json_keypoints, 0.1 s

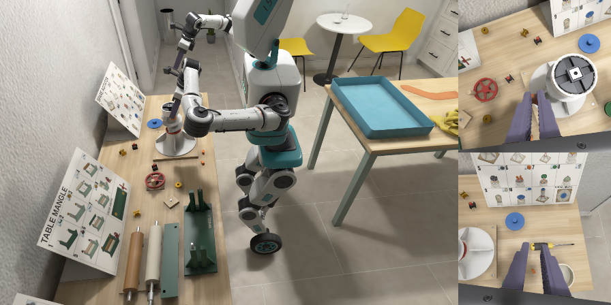R 479 -301 1110, 43 -6 -90, -14 -99 0, 21. L 471 39 1045, 40 -6 -92, -14 -99 0, 11. Base. Camera 269 1071 1791, -4 -72 -69, -100 5 1
{"right": {"points": [426.8, -294.0, 1217.4, 481.7, -280.8, 1109.6, 475.9, -321.6, 1109.5]}, "left": {"points": [423.5, 46.1, 1154.8, 469.1, 23.7, 1045.0, 473.4, 54.0, 1044.9]}, "base": [0.0, 0.0, 0.000]}

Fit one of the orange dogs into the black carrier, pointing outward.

{"right": {"points": [426.8, -294.2, 1217.5, 481.8, -280.9, 1109.7, 476.0, -321.7, 1109.6]}, "left": {"points": [422.1, 1.0, 1194.2, 471.4, -10.7, 1084.9, 472.0, 9.3, 1084.9]}}
